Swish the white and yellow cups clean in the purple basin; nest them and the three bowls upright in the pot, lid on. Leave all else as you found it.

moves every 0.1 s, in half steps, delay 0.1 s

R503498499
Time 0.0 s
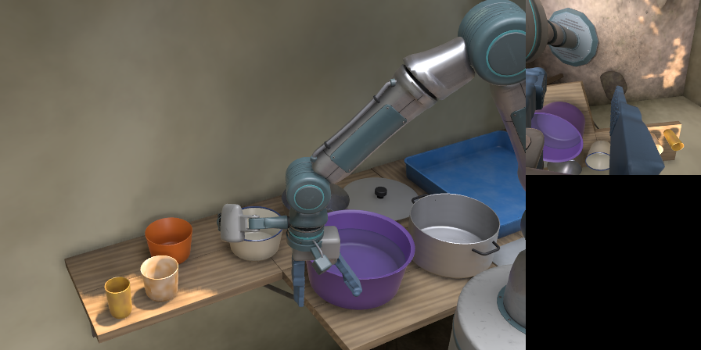C532 R516715489499600500400499493090e588587490

B500505496
B498516487
B497531475
B496545464
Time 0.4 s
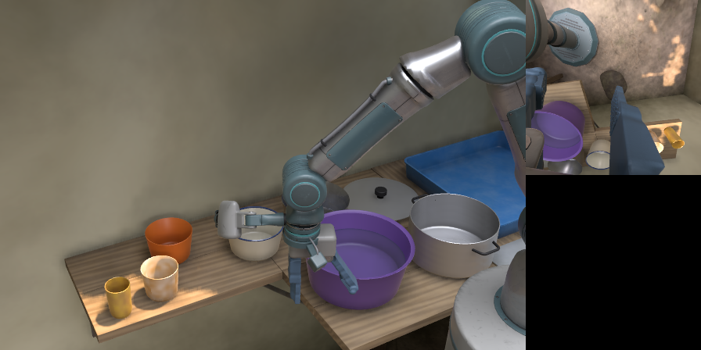C532 R513715491499600500400499496090e585587490

B496555457
B496558454
B496556455
B497550460
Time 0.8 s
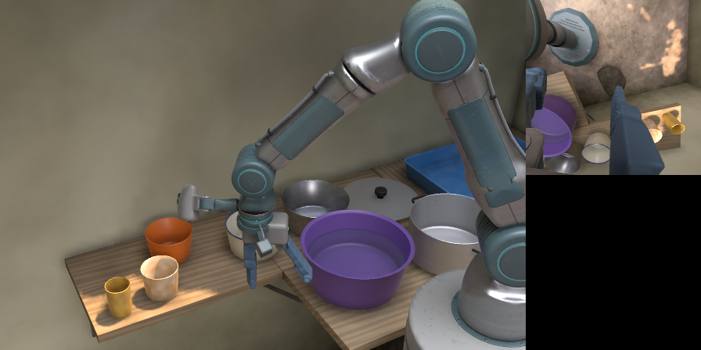C532 R491716504500600500400500508090e565587493

B497539469
B498523482
hold
hold
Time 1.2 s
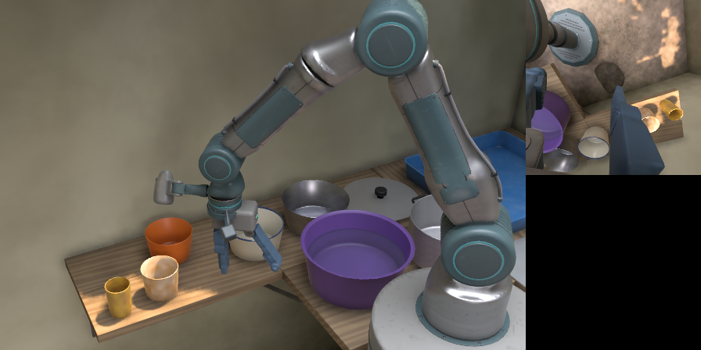C532 R480716513500600500401500516090e550587497

hold
hold
hold
hold
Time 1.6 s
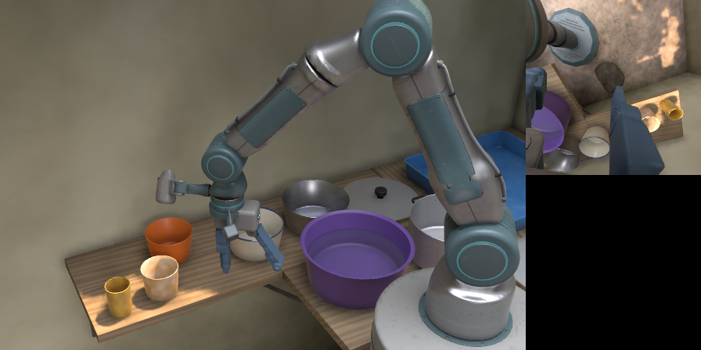C532 R480715513499600500401499516090e550587497

hold
R481506512500496500460
R459514527501488498460
R437524542501478498460
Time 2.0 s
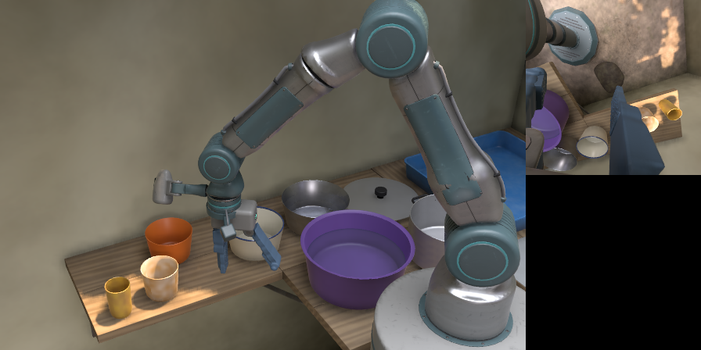C532 R478716514500600500401500513086e548588498

R428526549501470498460
R427526551502466497477
R431524548502464497500
R435522546501462498500
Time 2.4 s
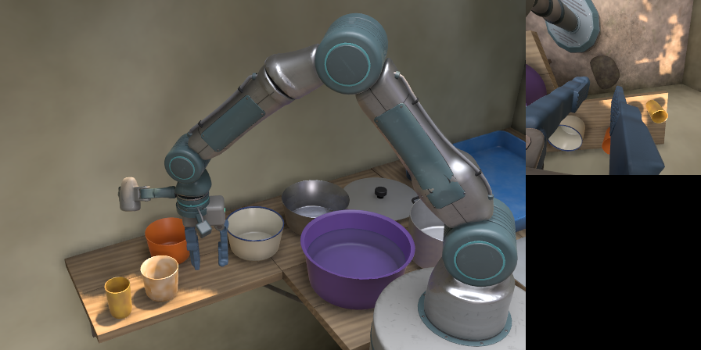C532 R463722525503600501400503491028e535597504

R436522544501462498500
R437522545501464498500
R437524542502464497500
R438524543504464498500
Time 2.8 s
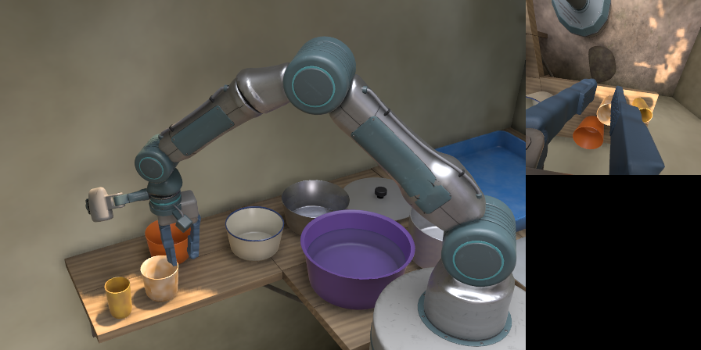C532 R449728535505600503407506465028e523609509

R437526542503464499500
R438530543501464498500
R437536545501464498500
R441542542501468498500
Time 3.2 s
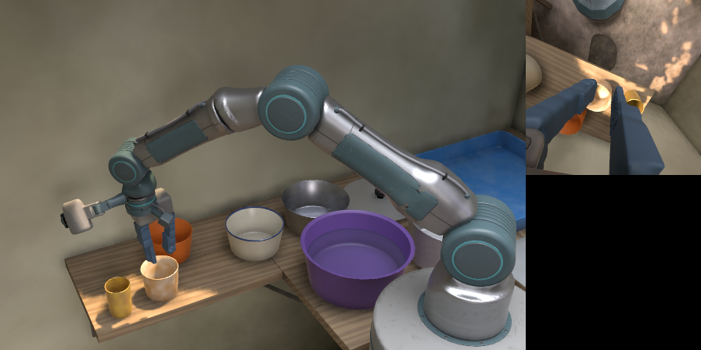C532 R435734544507600506420509441028e513624514

R449544537503472499500
R466542527503478499500
R482536515502484501500
R494520506502492501500
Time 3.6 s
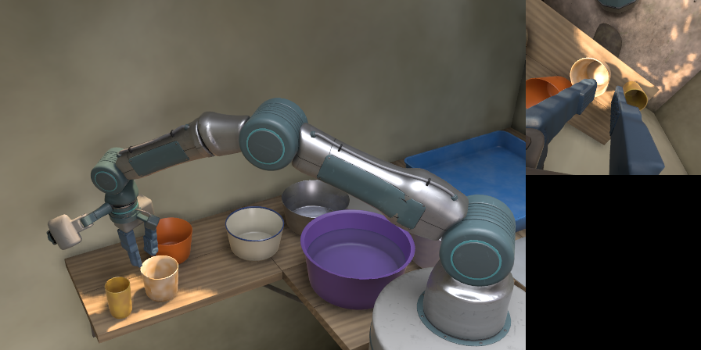C532 R425744552508599508433511427028e504641518

hold
hold
hold
hold
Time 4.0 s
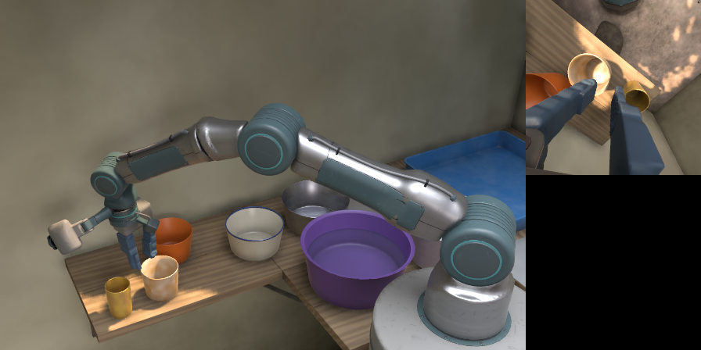C532 R425745552508599509434511426028e504644519

hold
R505496496
R505494496
hold
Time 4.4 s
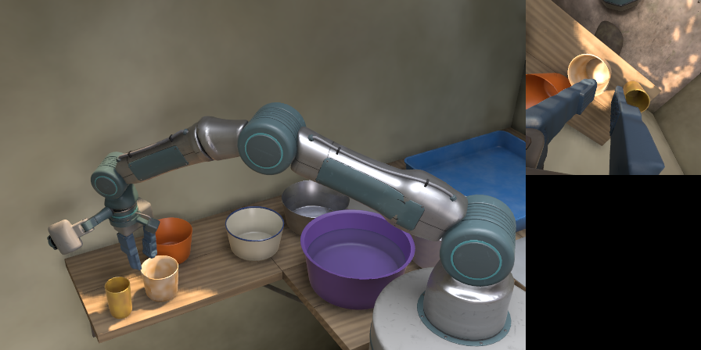C532 R425745552507599509434511426028e504644519

R502496497
hold
hold
R503514502
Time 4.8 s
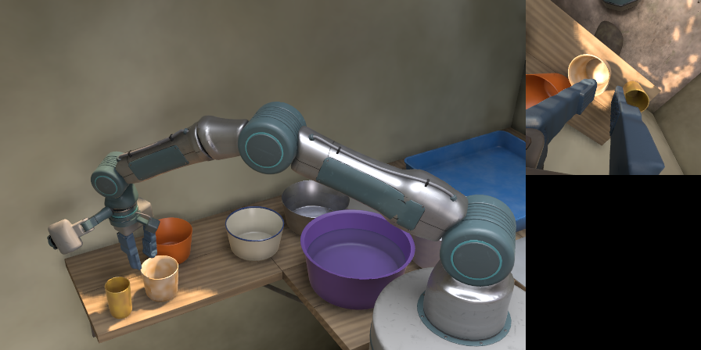C532 R425745552507599509434511426028e504643518

R506532506
R509546508498500499500
R509548505
R507546504
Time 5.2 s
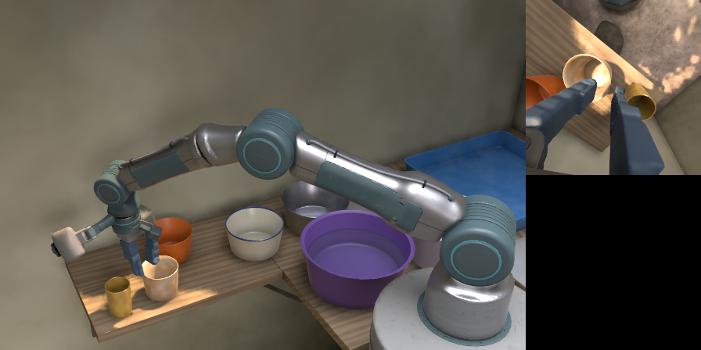C532 R426753553508599508434511426028e503647520

R505540503
R508534502
R508528502
R506520501
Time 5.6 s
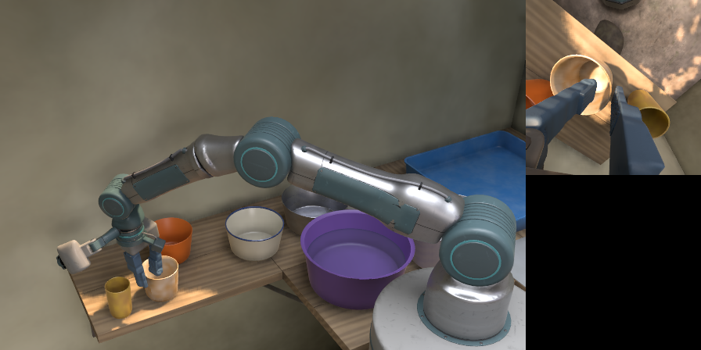C532 R427761554508599508434511426028e502652521

R504512500
R504506500
hold
hold
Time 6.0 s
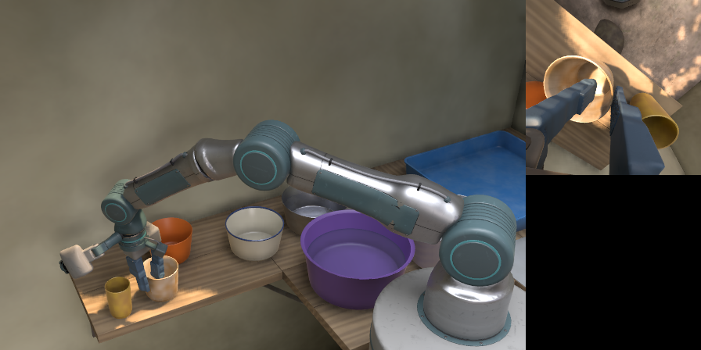C532 R427764555508599508434511426028e501654522

hold
R502496497500500500472
hold
hold
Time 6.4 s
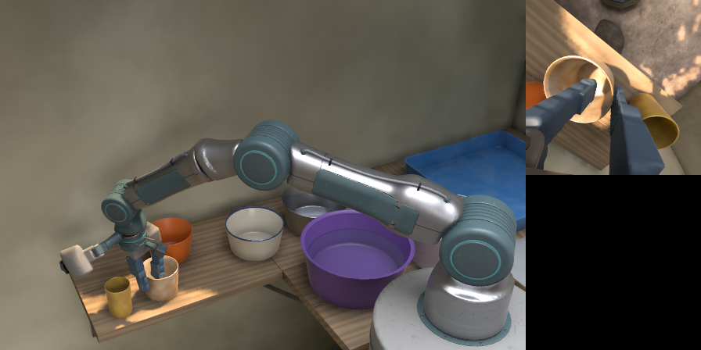C532 R427764555508599508434511426027e501654522

hold
hold
hold
R501484498
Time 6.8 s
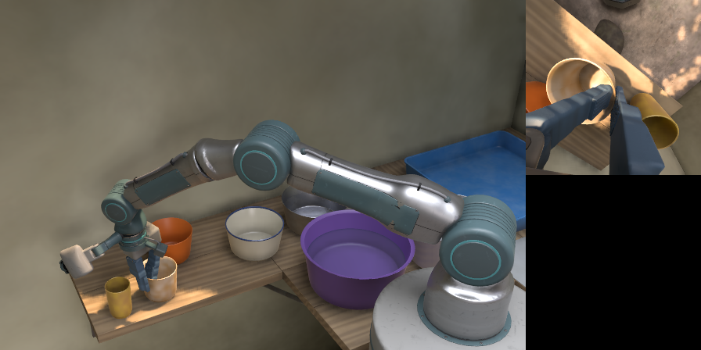C532 R428764555508599508434511426004e501654522

R504462498
R516436500502502501500
R537416503502508501500
R559412506500512500500
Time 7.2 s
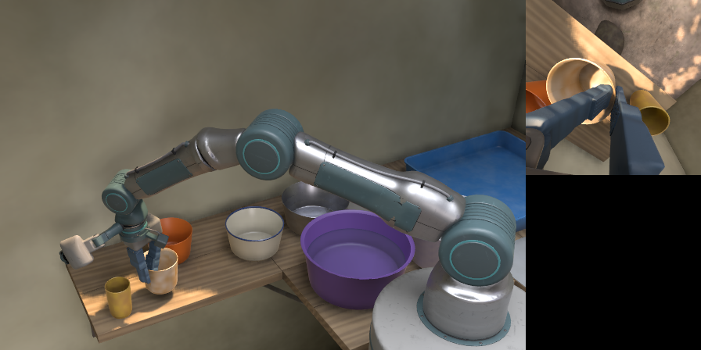C532 R429756555507599508433511426004e503648521

R577422510498514499500
R593438511499516497500
R599448513501518498500
R603456513501518498500
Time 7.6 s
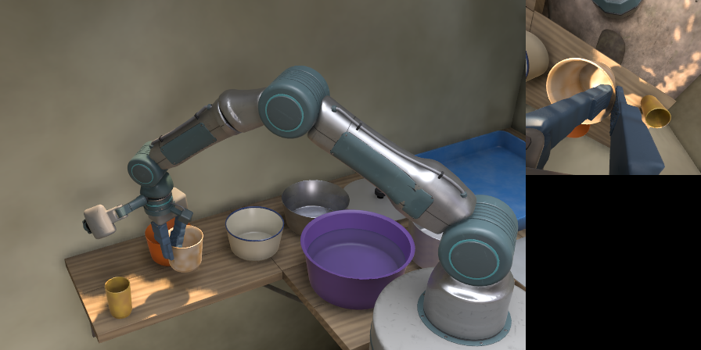C532 R446741558508599507426510434004e513627522

R608460513499518497500
R609466514499518497500
R608470513501520498500
R609474514501520498500
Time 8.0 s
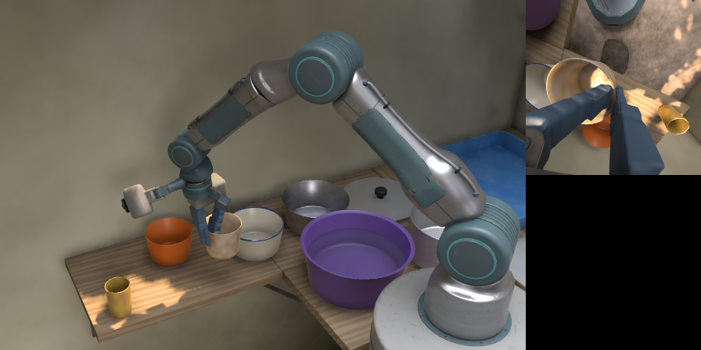C532 R468734561508599506418510444004e527611523

R610476512501520498500
R610480512499520497500
R610480512499520497500
R609482514501520498500
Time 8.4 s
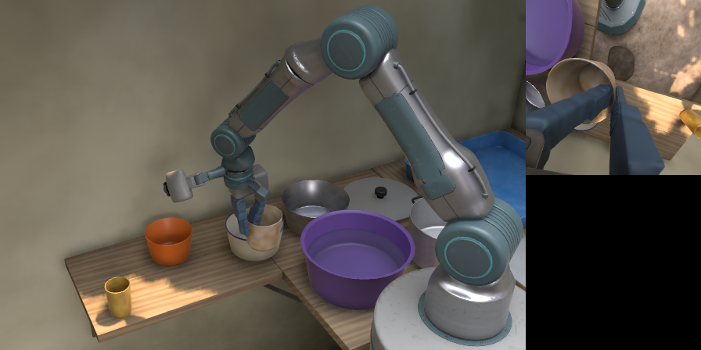C532 R491729564509599505410510457004e540600523

R609482514501518498500
R609486514501518498500
R611490515501518498500
R612496513501516498500
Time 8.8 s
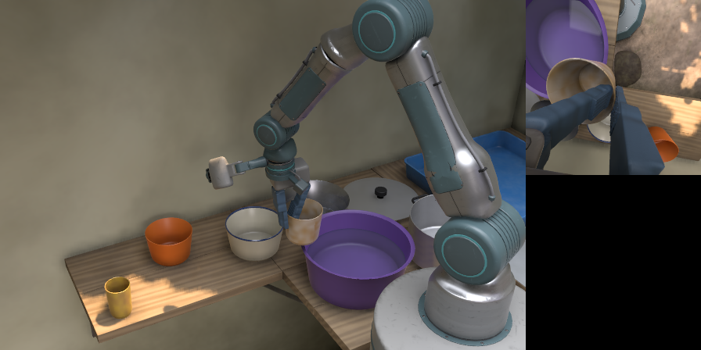C532 R514727568510599503405510470004e553592523

R610504512501516498500
R601516512501514498500
R585528512501512498500
R562538508499510497500
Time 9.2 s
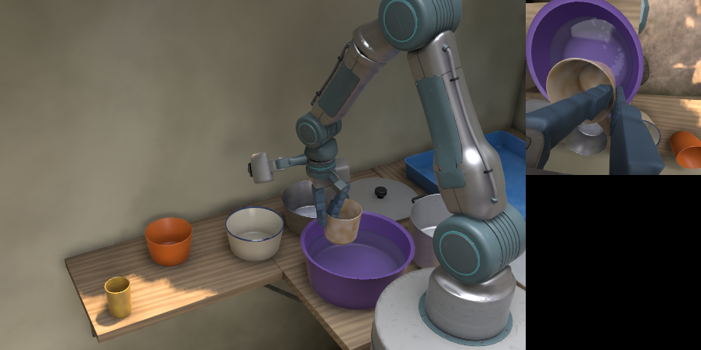C532 R536729571510599502403510480004e564588524

R537540503499508497500
R518530501
R505514499
R501502498502500501500
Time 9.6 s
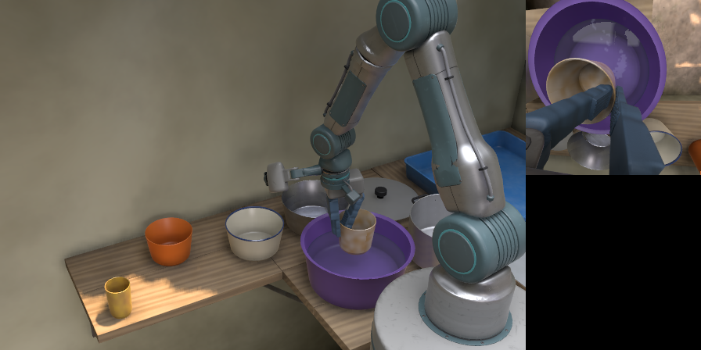C532 R543737572511599501402511485004e564591530

hold
hold
R504520500
R508546502
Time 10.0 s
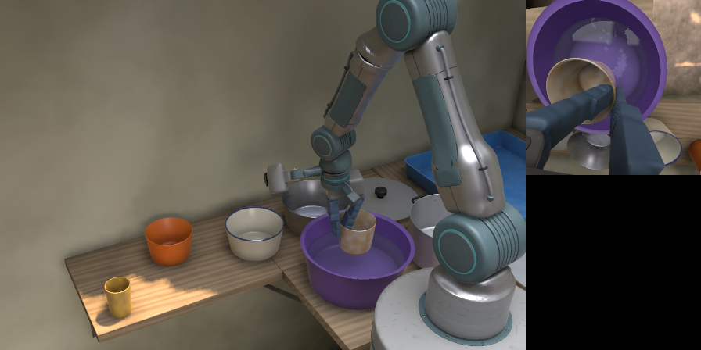C532 R543737572511599502402511485004e564591531

R510568515
R508572526503502499500
R497568533
R482558531
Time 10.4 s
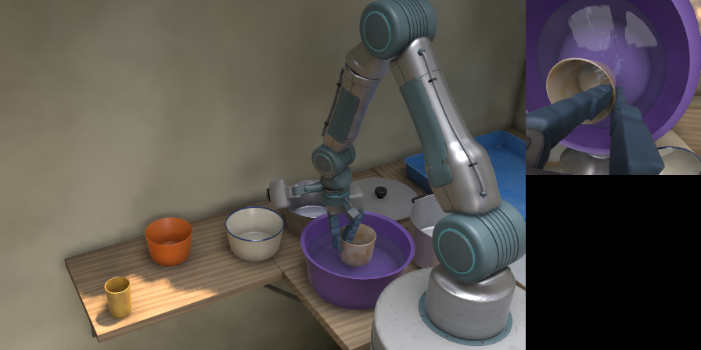C532 R544752576511599502402512486004e559599541

R462542510
R453526482
R468510452
R495502433
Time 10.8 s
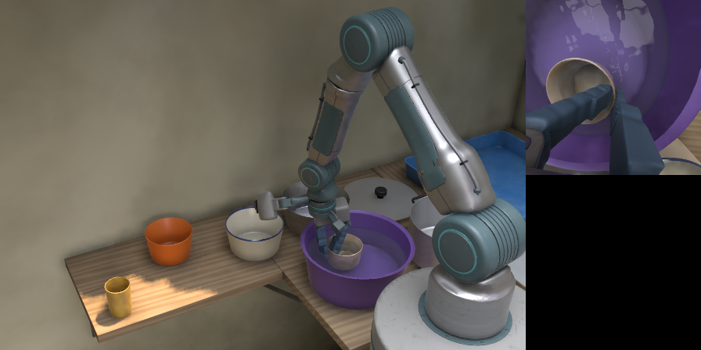C532 R536760577512599503402512486004e551608547

R528498435
R553498452
R568500481
R569500512
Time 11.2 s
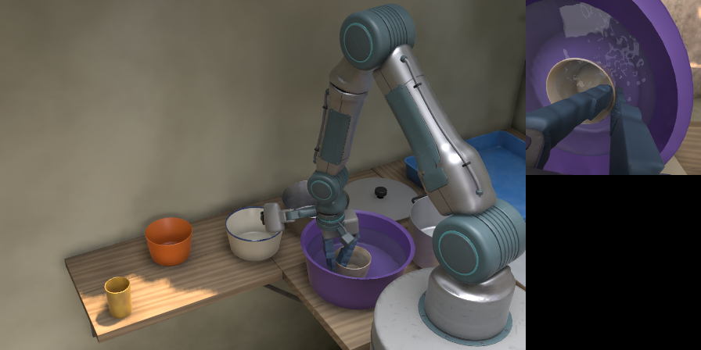C532 R542760565511599503402511485004e551605543

R552500541
R531500559
R497500565
R468498560
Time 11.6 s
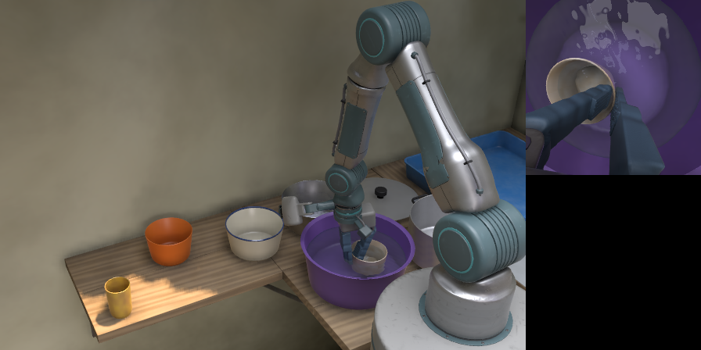C532 R551760574511599502402511486004e558605548

R443498534
R432498507
R437498473
R454500448
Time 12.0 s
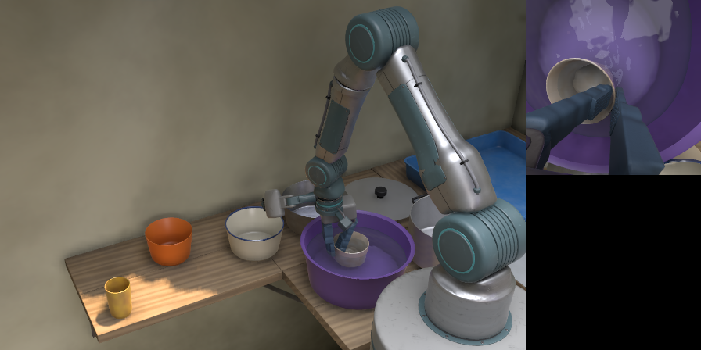C532 R540760580512599502402512486004e554608549

R485500434
R516500431
R544498447
R562498469
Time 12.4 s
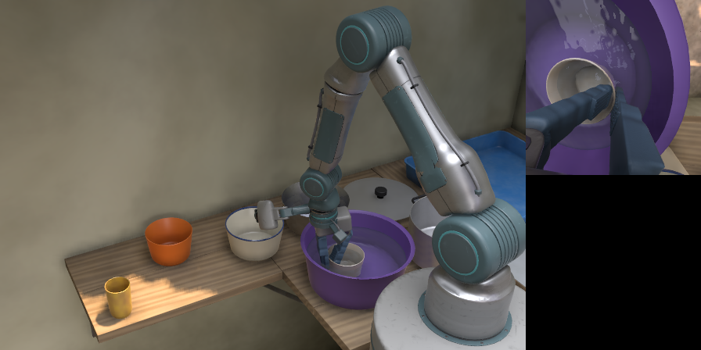C532 R538760567511599503402512486004e549606543

R568500502
R561500530
R537500556
R508498567
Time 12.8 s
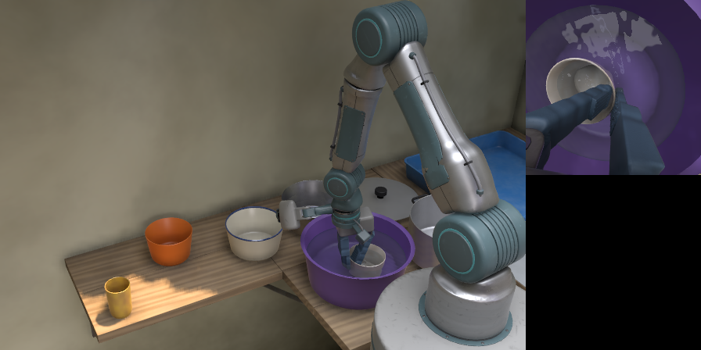C532 R551760570511599502402511486004e556604546

R474498561
R449500545
R435500513
R433498485
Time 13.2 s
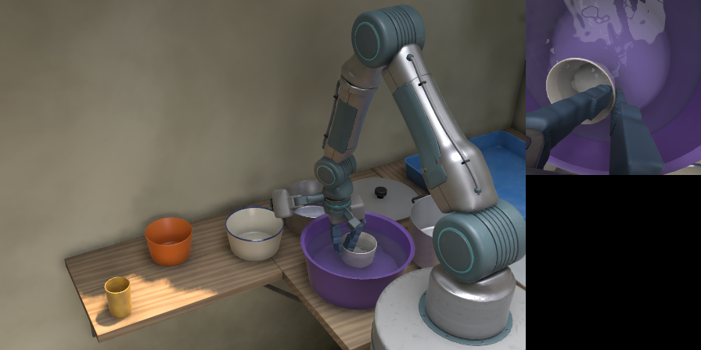C532 R544760581512599502402512486004e556607550

R446492458
R462482446
R476458457
R485434478
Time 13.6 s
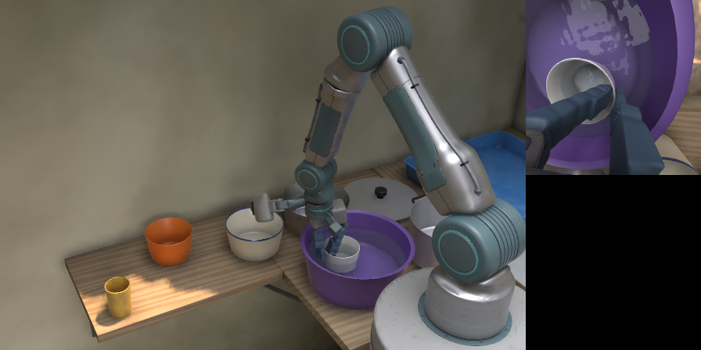C532 R534757573512599503402512486004e550606544

R492418493
R498410496
R499410497
R501416498
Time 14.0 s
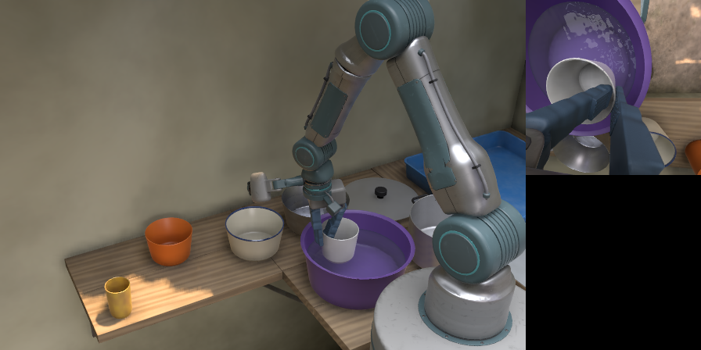C532 R533740572511599503402511486004e556596534

R501432498
R501448498
R501470498
hold
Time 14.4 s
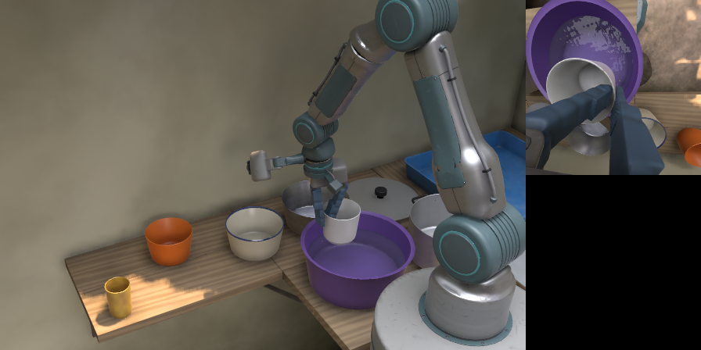C532 R533728572511599503402511486004e563589525

hold
hold
hold
hold
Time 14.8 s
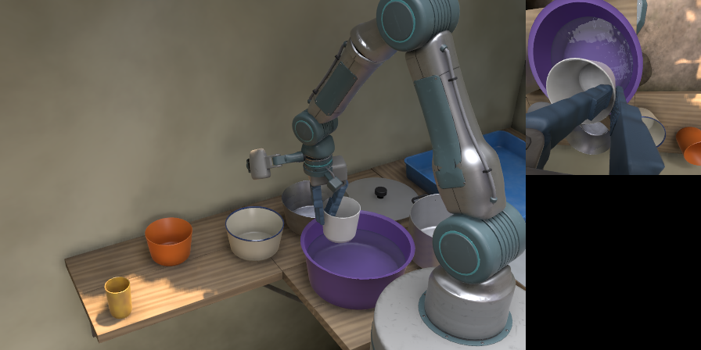C532 R533727572511599502402512486004e563589525

hold
hold
hold
hold
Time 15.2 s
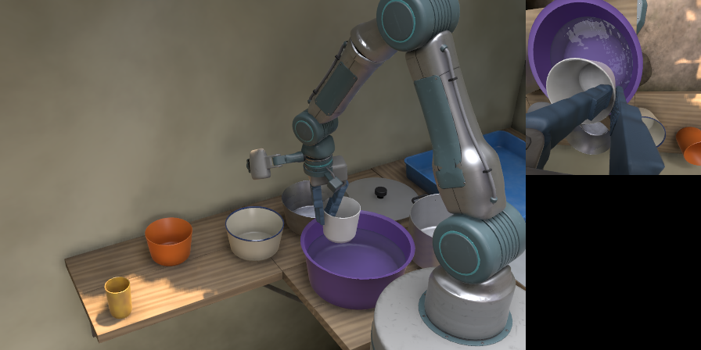C532 R533727572511599502402511486004e563589525

hold
R498496499
R480492502500494500500
R458490506500488500500
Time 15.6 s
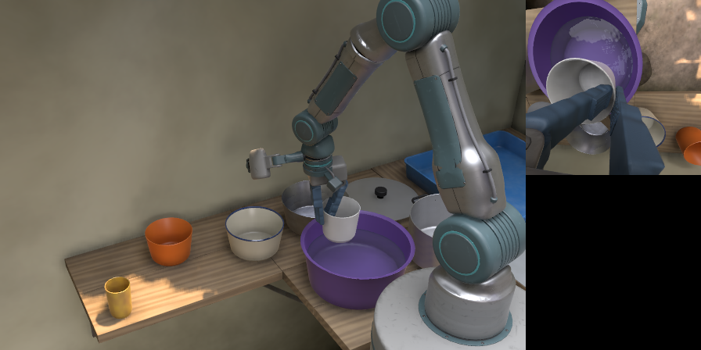C532 R532727572511599502402511485004e563589525

R438492511500476500500
R428496514499468502500
R428500514499464502500
R433500512499462502500
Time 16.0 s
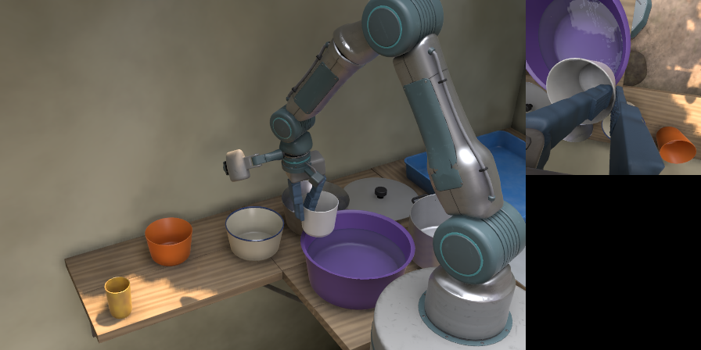C532 R518726575511599504406512467004e558591526

R436500512500462500500
R438500511500462500500
R440502512499462502500
R443502511499462502500
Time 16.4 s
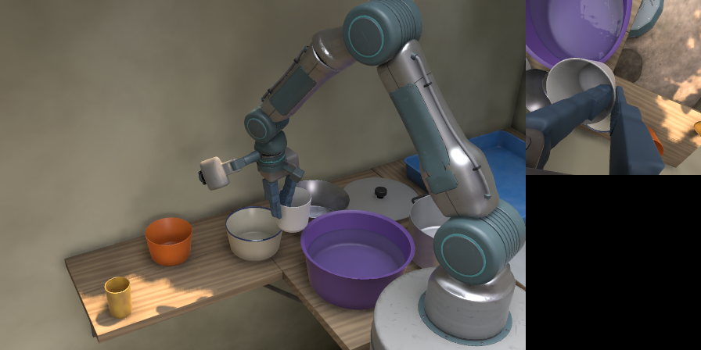C532 R505727578510599507419512442004e550596528

R444502509501464503500
R444502509502464501500
R444502509500462500500
R444502509500462500500
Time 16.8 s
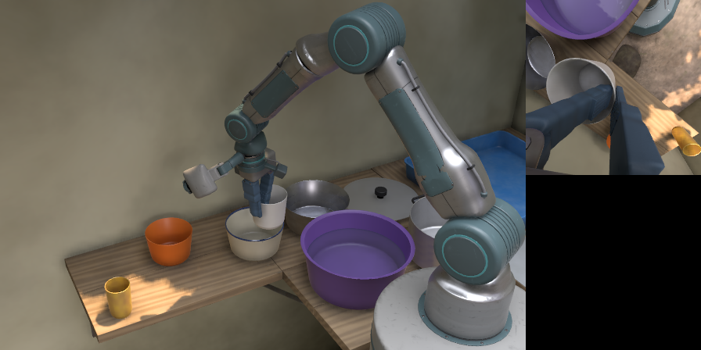C532 R492728580508599509438512422004e544600529

R446502510499464502500
R446502510499464502500
R446502510499462502500
R444504509502462501500
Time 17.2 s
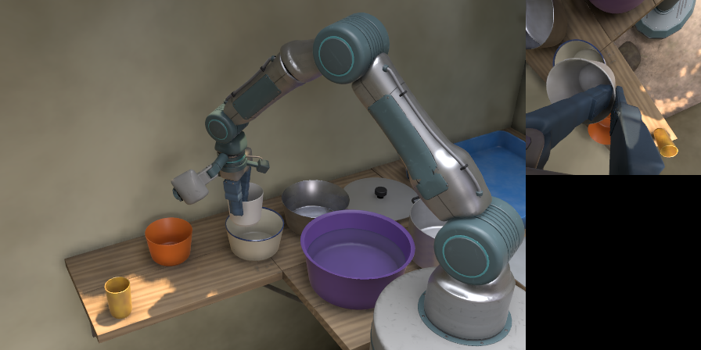C532 R480729583505599510461511408004e538606531

R444504509502462501500
R445504508500462500500
R444504509499464502500
R443506511499464502500
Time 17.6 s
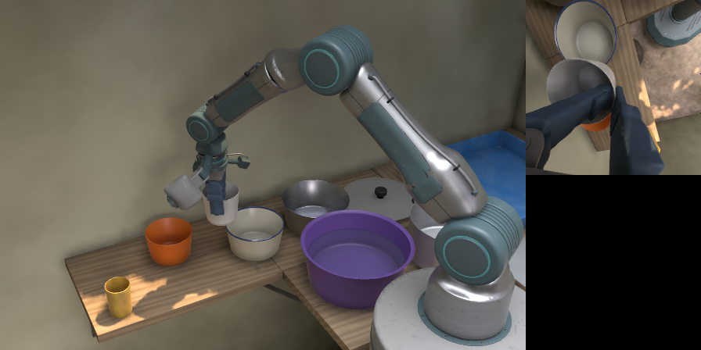C532 R468731585503599511489511401004e532612532

R443508511500462500500
R441508510502462501500
R438510508501462503500
R437512510499464502500
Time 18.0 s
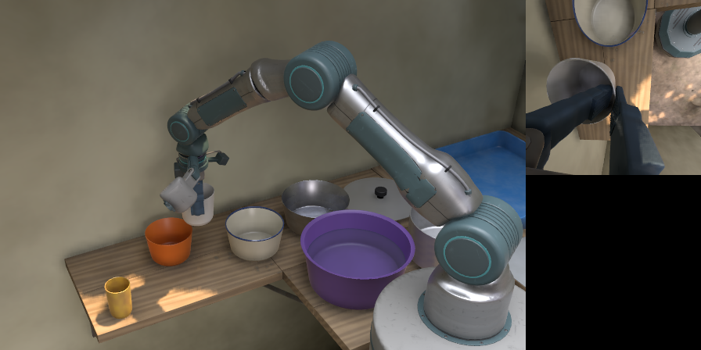C532 R455733588500599511516511402004e525620534

R436520512500464500500
R438526511502466501500
R452530507501470503500
R468528503501478503500
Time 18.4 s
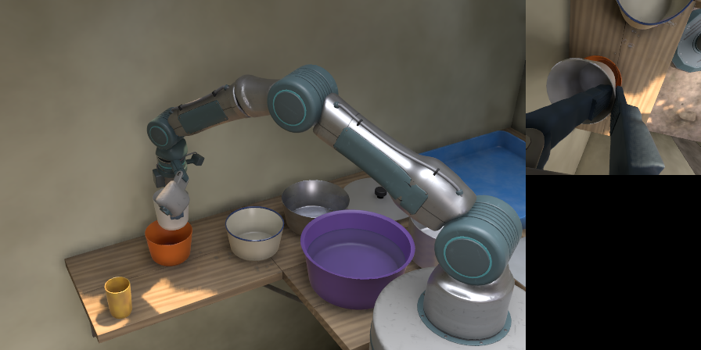C532 R442738590497599510541510409004e518633537

R487518499502488501500
hold
hold
R503494499
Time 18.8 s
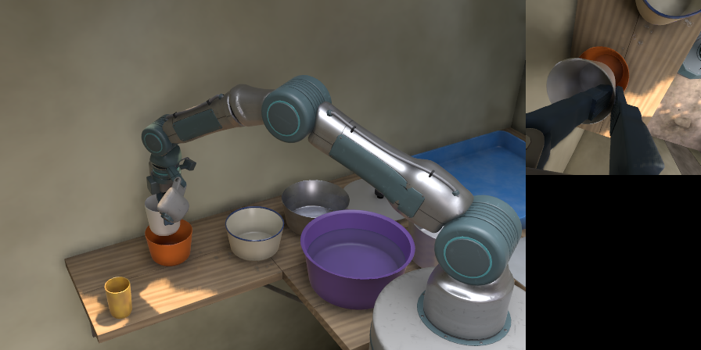C532 R439742591496599510548511413004e515638538

hold
hold
hold
R506516501499500502500
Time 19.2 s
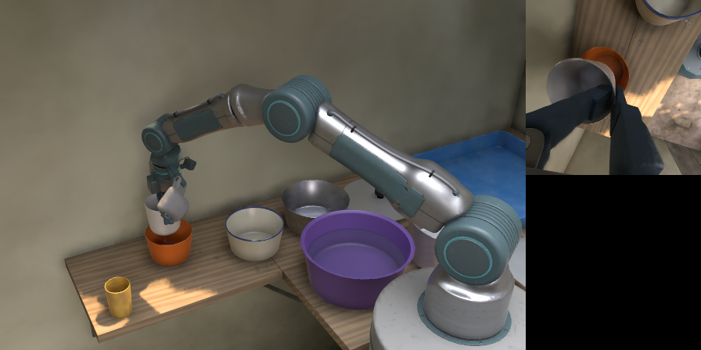C532 R439742591496599510548511413004e515638538

R507538504
R507554504
R504556500
R503552499
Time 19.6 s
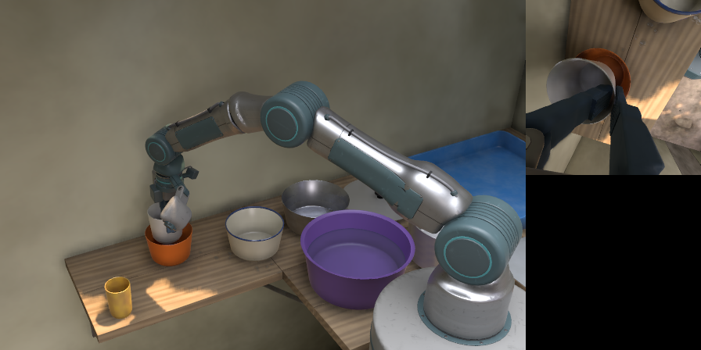C532 R440750592496599510548510413004e514642539

R504546498
R502536497499500502500
R502530497
R501520498
